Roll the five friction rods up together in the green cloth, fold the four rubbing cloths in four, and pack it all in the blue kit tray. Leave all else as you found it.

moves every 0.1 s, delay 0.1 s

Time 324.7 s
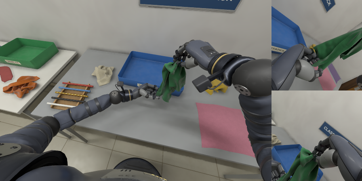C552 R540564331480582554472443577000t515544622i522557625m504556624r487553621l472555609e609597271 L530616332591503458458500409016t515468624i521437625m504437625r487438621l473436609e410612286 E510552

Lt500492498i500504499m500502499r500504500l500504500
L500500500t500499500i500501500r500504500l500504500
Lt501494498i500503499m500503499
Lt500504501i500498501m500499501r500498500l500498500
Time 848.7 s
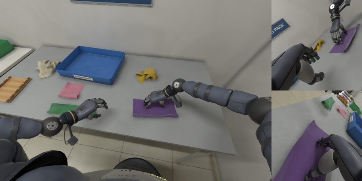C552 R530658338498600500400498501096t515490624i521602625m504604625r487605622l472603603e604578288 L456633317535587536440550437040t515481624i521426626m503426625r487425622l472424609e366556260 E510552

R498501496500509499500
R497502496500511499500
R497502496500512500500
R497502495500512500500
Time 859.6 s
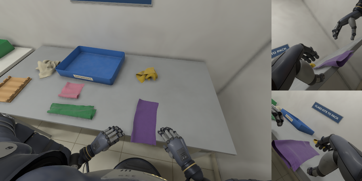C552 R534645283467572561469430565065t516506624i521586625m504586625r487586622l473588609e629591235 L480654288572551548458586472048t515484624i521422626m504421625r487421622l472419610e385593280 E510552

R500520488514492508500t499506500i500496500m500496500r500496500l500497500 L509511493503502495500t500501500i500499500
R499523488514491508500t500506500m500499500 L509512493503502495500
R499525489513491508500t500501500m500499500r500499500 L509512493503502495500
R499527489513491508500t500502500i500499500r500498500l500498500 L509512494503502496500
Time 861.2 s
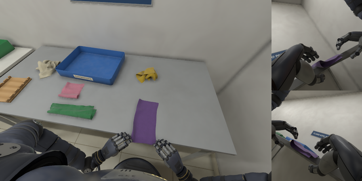C552 R527662279440538570475407529050t515514624i521579625m504580625r487580622l473582609e615608243 L492662284580537547468593481051t515486624i521420626m504420625r487419622l472417610e398608281 E510552

R489499511 L512498506m500501500l501501500
R492500509t500502500i500499500r500499500l500499500 L510498505t500499500i500501500r500501500
R493500509t500507500i500496500m500499500 L509499505
R492500508t500502500i500499500r500498500l500499500 L509499505t500498500m500501500r500501500l500501500
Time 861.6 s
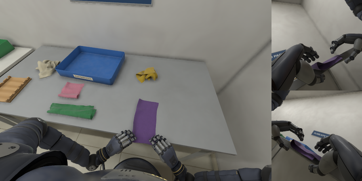C552 R523662284440538571475407529046t515517624i521578625m504579625r487579622l473581609e613609245 L496661287580537547468593481050t515486624i521421626m504421625r487420621l473418610e400608283 E510552

R492500508t500499500m500498500 L509499506t500499500i500501500r500501500
R494499507t500499500i500499500m499500500r500496500l500497500 L508498504r500504500l500504500
R497498503t500506500i500496500m500499500l500497500 Lt500494500i500504500m500502500
R499497500t500504500i500495500m500495500r500495500l500496500 L500498499t500495500i500506500m500505500r500505500l500503500
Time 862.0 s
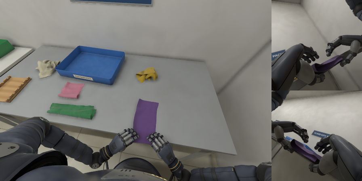C552 R520661286440538571475407529043t515519624i521576625m504578625r487576622l473578609e612610246 L499660289580537547468593481046t515484624i521422626m504422625r487424621l473422610e402609284 E510552

R500497498t500503500l500496500 L499498499t500496500m500505500l500503500
R500496498t500503500i500496500m500495500r500495500l500495500 L499498499t500496500i500506500m500505500r500505500l500503500
R500496499t499500500i500499500m499500500 L499498499m500505500r500504500l500503500
R500497499t500505499i500497500m500499500r500495500l500495500 L499498499t500496500i500505500m500505500r500505500l500503500
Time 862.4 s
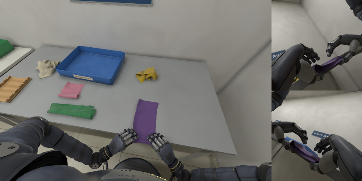C552 R520660286440538571475407529034t515522624i521571625m504572625r487570622l472573609e613609246 L499659288580537547468593481034t515478624i521430626m504429625r487429621l473425610e401608284 E510552

R500498499t500504500i500496500m500495500r500497500l500497500 Lt500496500m500504500l500504500
R500498498t500504500i500495500r500496500l500496500 L500499498t500496500i500504500m500505500r500504500l500504500
Rt500503500i500496500m500495500 L499499498t500496500r500503500l500504500
R501499498t500504500i500495500m500495500r500496500l500496500 Lt500496500i500504500m500505500r500504500l500505500
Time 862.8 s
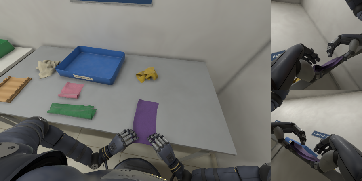C552 R520659285440538571475407529025t515527624i521566625m504567625r487566622l472568609e613609246 L499659288580537547468593481024t515474624i521435626m504434626r487434621l473430610e401608284 E510552

R501499498t500504500m500495500 L499499499t500496500r500503500l500505500
Rt500504500i500497500m500496500r500497500l500497500 L499499499t499495500i500503500m500503500r500503500l500505500
R500500499m500499500r500495500l500494500 L499500499t500496499i500504499m500502499r500507500l500508500
R501500498t499500500i500498500m500498500r500498500l500498500 L499501499t500499500i500502500m500502500r500502500l500503500
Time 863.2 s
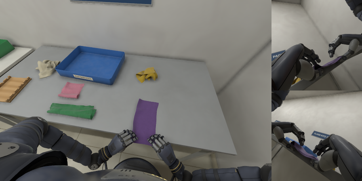C552 R521659285440538571475407529016t515531624i521562625m504562625r487561622l472563609e613609246 L498658288580537547468593481015t515468624i521439625m504438625r487439622l472437610e400608284 E510552

R501500498t500502500r500495499l500495500 L499501499t500497499i500503499r500506500l500505500
Rt501508498i500495499m500497499 L499501499t501491497i500505498m500503499
Rt500501500i500499500m500499500r500499500l500499500 Lt501484495i499508497m500504498
Rt500504499i500497499m500498500r500497500l501497500 Lm500504498l500502499
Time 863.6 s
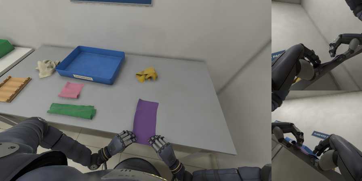C552 R521659284440538571475407529008t516536623i521558625m504560625r487557621l472559609e614609245 L498659287580537547468593481001t516459621i521445623m504442624r487444622l472442610e400608283 E510552

Rt499501501i500496500m500496500r500495500l501494500
Rt500502501m500495500 Li500505499r500501500l500501500
Rt500502501i500497501m500495500r500495500l500494500 Lt501492498m500502500
Rt500504500i500496500m500495500r500495500l500495500 Lt501492497i500506498r500501500l500501500
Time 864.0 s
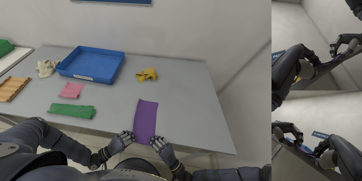C552 R521659284440538571475407529003t515537625i521555625m504555625r487552622l473553610e614609245 L498659287580537547468593481000t516458622i521444624m504443624r487445622l472443609e400608283 E510552

Rt500505500i500495500m500495500r500495500 Lt501491497i500507498m500503500r500502500l500502500
Rt500506500i500494499m500495500
Rt500507499i500493498m500494499 Lr500502500
Rt500507498i500495499m500498499 Lt501490497i499508498m500503499l500501500
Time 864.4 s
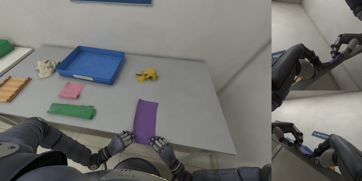C552 R521659284440538571475407529000t515538626i521553626m504552627r487547622l473549610e614609245 L498659287580537547468593481000t516458622i521444625m504444625r487447622l472445609e400608283 E510552

Rt501514495i499492497m500496497
Rt502520493i499488496m501494497 Lt501490496m501504498r500502500l500502500
Rt502523491i499488495m501493497 Lt501489496i500509497
Lr500502500
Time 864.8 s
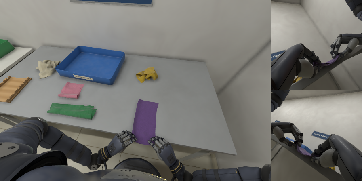C552 R521659284440538571475407529000t516538625i522552626m504552626r487547622l473549610e614609245 L498659287580537547468593481000t516458623i521444625m504445624r487448622l472447609e400608283 E510552

Lm500504499
hold
R500499500499500500500 L500498501l501501500
R501494502498500500500 L501493503498500501500t501488495i499510496m500505498
R501488505496500500500 L501488505496500502500
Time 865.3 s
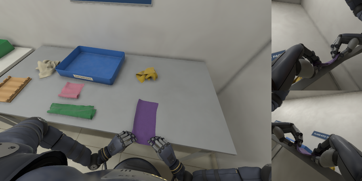C552 R521658284440539570475408530000t516539625i522552626m504551626r487547622l473549610e615608245 L498658287580538547468593481000t516458623i522444625m504445625r487450622l472448609e400607284 E510552

R501483507495501500500t501521492 L501484507495499503500
R501482509493501499500 L502482509494498503500r500501500
R501482511492502499500 L502481511493498504500
R502482512491502499500 L502482512492499504500
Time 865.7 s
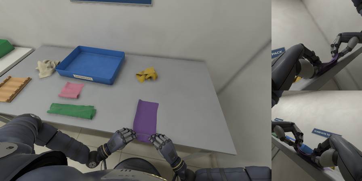C552 R521652288441545567475411538000t516540625i523553626m504550626r487547622l473549610e620602245 L499652291577545545464589472000t516458623i522445625m504446625r487450622l473448609e394601285 E510552

R502483512490502499500 L503484512491499504500
R502485512489502499500 L503485513490498505500
R502487512489502499500 L503486513490498505500
R502488513489502498500 L502488512490498505500
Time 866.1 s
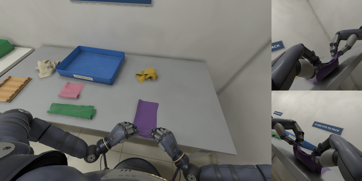C552 R522645293444557561475419552000t516540625i523553626m504550626r487547622l473549610e624596245 L500645296573556539459582459000t516458623i522445625m504446625r487451622l473448609e390594287 E510552

R502489513489502498500e507487505 L503490513491498505500e496487506
R503490513490502499500 L503491513491498505500e497487507
R502492513490502499500 L503491513490498505500
R502492513489502498500 L502492513490498505500
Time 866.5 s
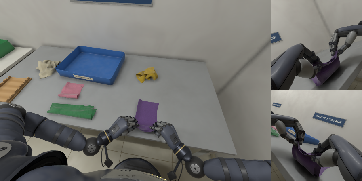C552 R523642298447567552474429565000t516540625i523553626m504550626r487547622l473549610e627591247 L501641301567567532455571447000t516458623i522445625m504446625r487451622l473448609e388589289 E510552

R502491513489502498500 L502492513491498505500
R502492513489502499500 L503492513491498505500
R502493513489502499500 L503492513490498505500
R503493513489502498500 L503493514490498506500
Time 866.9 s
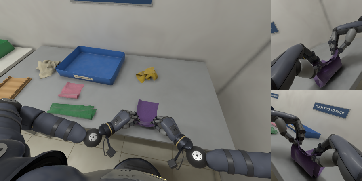C552 R524639303450576542475441577000t516540625i523553626m504550626r487547622l473549610e628587250 L502638307561576524451560436000t516458623i522445625m504446625r487451622l473448609e388584292 E510552

R502493513489502498500 L503494514490498506500
R502495513489502499500 L503495513490498505500
R502496513489502499500 L503495513490498505500e507483517
R502496513489502498500 L503496514491498505500e509482518
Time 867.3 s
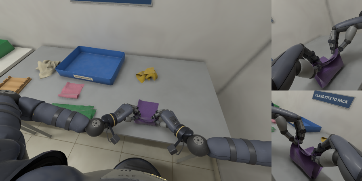C552 R525636309453583530476455586000t516541625i523553626m504550626r487547622l473549610e628581257 L503636312554583513449545427000t516458623i522444625m504446625r487451622l473448609e390578298 E510552

R502497513489502498500 L502498514491498505500
R502499514489502498500e496481521 L502499514490498506500
R502500514489502498500e496481520 L503500514490498506500
R503501514489502498500e495481519 L503502514490498505500
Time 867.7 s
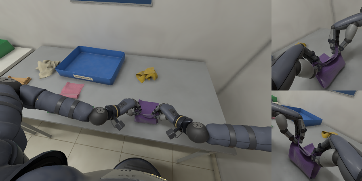C552 R526635314456588517477471593000t516541625i523553626m504550626r487547622l473549610e626573265 L504635318547588502448530420000t516458623i522444625m504446625r487451622l473448609e394570305 E510552

R503503513489502499500i497486495e494482518 L503503514490498505500
R502504514490502499500 L503504514490498506500
R502505514489502498500 L503504514491498506500
R503505515489502498500 L503505514490498505500
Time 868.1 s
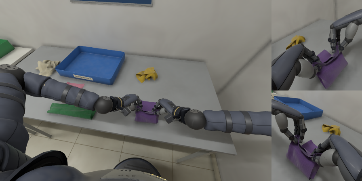C552 R527637320458591504480486597000t516540625i521553626m504550626r487547622l473549610e623566273 L505637324541591490449513415000t516458623i522444625m504446625r487451622l473448609e400563312 E510552

R503506515489502498500 L503506515490498505500
R503506514489502498500 L502506515490498506500
R503506515489502498500 L503506516491498506500
R503507515489502498500 L503507516491498505500
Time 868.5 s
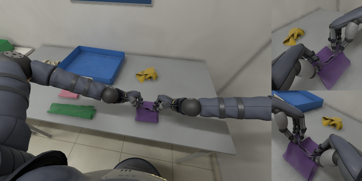C552 R528640325460591490482503598000t516540625i521553626m504550626r487547622l473549610e618558281 L506639330534591477451497413000t516458623i522444625m504445625r487451622l473448609e409554318 E510552

R503509516489502498500 L503509516490498505500
R503510516490502498500 L503510517490498505500
R503511516490502498500e480489517 L503510517491498505500e526487509
R503512516490502499500e482496515 L503511516491498505500e524494507
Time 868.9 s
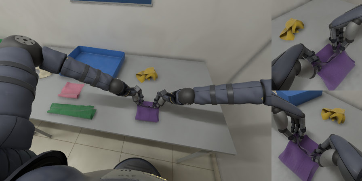C552 R529644332462589476485519597000t516540625i521553626m504550626r487547622l473549610e609551289 L507643336528589465455481413000t516458623i522444625m504445625r487451622l473448609e421546322 E510552

R503512516490502499500e484502512 L503513516492499505500e526498507
R503513516492502499500e488510509 L503513517493499505500e519504505
R503514514493501499500e492518505 L503514515494498504500e507518502
R502513511494501499500e494521503 L502512511495499502500e500523502
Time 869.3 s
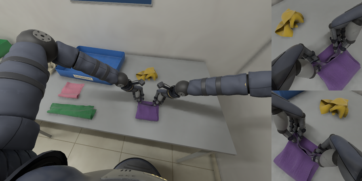C552 R530649339462586466488532594000t516540625i521553626m504550626r487547622l473549610e604555293 L509649343523587456458468415000t516458623i522444625m504445625r487451622l473448609e429550325 E510552

R501509508496501499500e498517500 L500509508496499502500e499519500
R500505504e500511499 L500505505
hold
R501500500500500500500 L500500500500500500500
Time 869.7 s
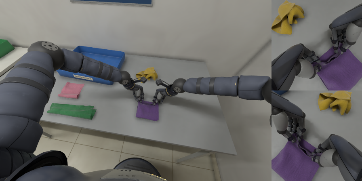C552 R531653341463585461489537592000t516540625i521553626m504550626r487547622l473549610e603560293 L509652346522585452460463416000t516458623i522444625m504445625r487451622l473448609e429555325 E510552

L500500499
hold
hold
hold
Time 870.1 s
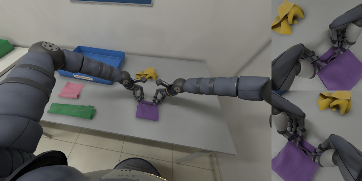C552 R531653342463584461489537592000t516540625i521553626m504550626r487547622l473549610e603560293 L509652346522585452460462416000t516458623i522444625m504445625r487451622l473448609e429555325 E510552

R500500500504500499500t501519493i499487495m500496497r500501500 L500499501505500499500t501489496i499509497m500504498r500499500e496500499
R500501501509501499500t500512496i499492497m500499498r500503500l500503500e504499497 L501499502509499497500t500496499i499504498m500500499r500495500l499496500e491503498
R499501500511501499500t499498499i500506500m500508500r500508500l500508500 L501500502510499496500t499505501i499498500m500496500r500492500l499492500e489509497
R499501500511501499500t499499499i500501499m500505500l500507500 L501500502511499497500t499508502i499496500m500495500r500492500l500493500e485515495
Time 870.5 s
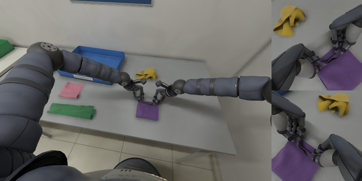C552 R531653342464588469490530595000t515540625i521553626m504550625r487549621l473551609e605560292 L509653347525588459460471413000t516458623i521444625m504445625r487448622l472446609e425557324 E510552

R499500501512501499500t500491499i500509499m500512500r500509500l500513500 L501500502511499497500t499513501i500492500m500491500r500492499l500492500
R499501501512501500500t500497499i500507498m500502500r500504500l500504500 L501500502511499496500t500507501i500496500m500496500r500495500l500494500
R501501501511502500500t500492500i500512498m500507501r500509500l500507500 L500501502511499496500t500505500i500496500m500497500r500494500l500494500
R502500501511502500500t500497500i500505500m500503500r500505500l500503500 L499501502511499496500m500498500l500496500
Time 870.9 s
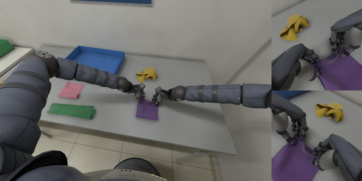C552 R530654343464592485492513599010t515534624i521559625m504559625r487558621l472561610e609567288 L510653349530592474460487409016t515469624i521438625m504437625r487439621l472436609e418565321 E510552

R503500501512501501500t500496500i500504501m500505500r500506500l500505500 L498502501510498495500
R503500501512501501500 L497502502510498495500t500501500i500499500l500498500
R503500502511501500500 L498502503510499496500t500501500r500499500
R502500504510501500500i500501500 L499501504510499496500
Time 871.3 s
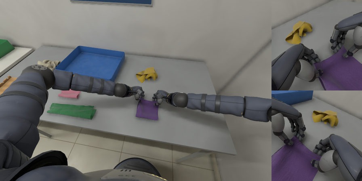C552 R531654345463593502494496600020t515529624i521564625m504564625r487565621l472567610e614576281 L509653350536593489462504407020t515470624i521436625m504435625r487435622l472433609e412575315 E510552

R502501506507501501500 L500501506507499497500
R501500506505501501500l500501500 L501500507504500498500t500501500i500499500
R501500507503500500500 L502500508503500499500
R502501507502500500500 L502500507502500499500
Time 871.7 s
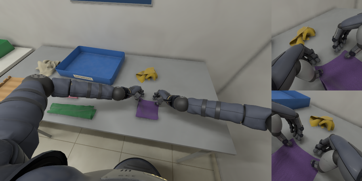C552 R532654347462592511496486599021t515529624i521565625m504565625r487565621l472567610e614581278 L509654353539592498463514408021t515471624i521435625m504435625r487434622l472432609e411580313 E510552

R501500508503500500500 L502500507502500499500
R501499507 L501500506502500499500
R500499504501500500500 L501500504
hold
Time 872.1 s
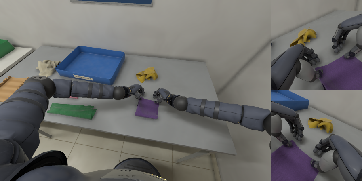C552 R533654351462592514496483598021t515529624i521565625m504565625r487565621l472568610e613581278 L510654356541591501463517408022t515472624i521435625m504435625r487434622l472432609e411581313 E510552

hold
hold
R503494501e503492501 L497493502501500500500
R506487503t500498500i500501500m500502500r500501500l500501500e505486502 L495486505t500502500i500499500m500498500r500498500l500498500
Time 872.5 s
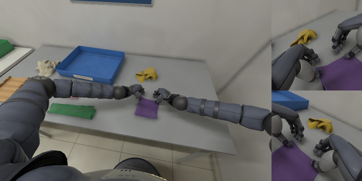C552 R533653351462592514496483598021t515529624i521565625m504565625r487565621l472568610e614581278 L510653357541591501463517409022t515472624i521435625m504435625r487434622l472432609e411580313 E510552

R511480502500501498500e507480502 L491481504500498503500
R514478499499502495500t500498500i500502500m500502500r500502500l500502500e509476501 L488480501500497506500t500503500i500497500m500497500r500497500l500497500
R518477497498502493500r500502500 L485480497500497508500e494474505
R519479495497502491500t500498500i500502500m500502500r500502500l500502500 L484482492499497509500t500503500i500497500m500497500r500497500l500497500
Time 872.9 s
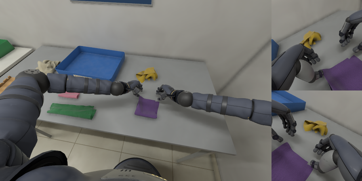C552 R539644351468594514497484599025t515527624i521567625m504567625r487567622l472569610e617571279 L505644357534594503465515407027t515475624i521432625m504432625r487431622l472429609e408572314 E510552

R521481494497502491500 L483485488499497509500
R521484493498502492500t500498500i500502500r500502500l500502500 L482488484499497509500t500503500i500497500m500497500r500497500l500497500
R522486492498502493500 L482491482499497508500i500498500
R522488491498502494500m500501500 L483494481499497507500
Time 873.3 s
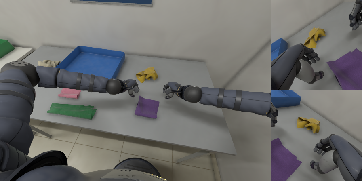C552 R549637348481597511499488599029t514525624i521569625m504569625r487569622l472571610e621562276 L497639351521598503469510406034t515477624i521429625m504429625r487428622l472426609e404565314 E510552

R517492493499501495500 L487496484500498506500e493494497
R510496495499500497500 L491498489500499504500e497494499
R505498498499500498500 L496500495
hold
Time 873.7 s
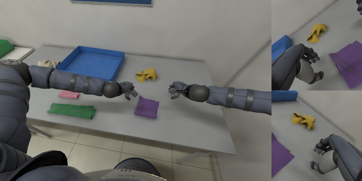C552 R555634346486598510499490599029t514525624i521569625m504569625r487570622l472572610e624559274 L492638346516599503470508405034t515478624i521429625m504429625r487428622l472426609e402563313 E510552

R500500501500500500500 L500500500
hold
R500500499t501499500 L501500499i500499500m500499500
R505499493502499499500 L507503498499499501500
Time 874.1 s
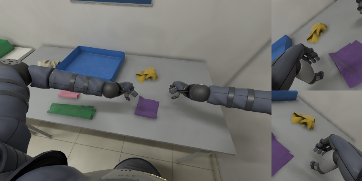C552 R555634346486598510499490599029t515525624i521569625m504569625r487570622l472572610e624559274 L492638346516599503470508405035t515478624i521428625m504428625r487428622l472426609e402563313 E510552

R510498487504497497500t500498500i500501500m500501500r500501500l500501500 L514505496499498502500t500501500i500499500m500499500r500499500l500498500
R516498481505496496500e513499479 L520507493499497503500i500499500
R518498477506495496500i500502500m500502500r500502500l500502500e516499473 L524509492498497504500t500502500i500499500m500498500r500498500
R517498474507494495500e517500469 L523511493498497505500i500499500
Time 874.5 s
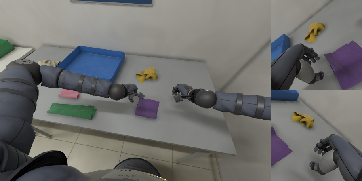C552 R561633338490598517493482598032t515523624i521570625m504571625r487571622l472573610e630559265 L500641343511599501473504404037t515479624i521427625m504427625r487427622l472424609e412566318 E510552

R515500472507493495500t500498500i500502500m500502500r500502500l500502500 L520512493498496505500i500499500l500499500
R513500472507493496500 L517512494499496504500i500499500
R512500471507494498500i500502500r500502500l500502500 L514513495499497504500
R511501469508494500500i500501500m500501500 L512514495500497503500
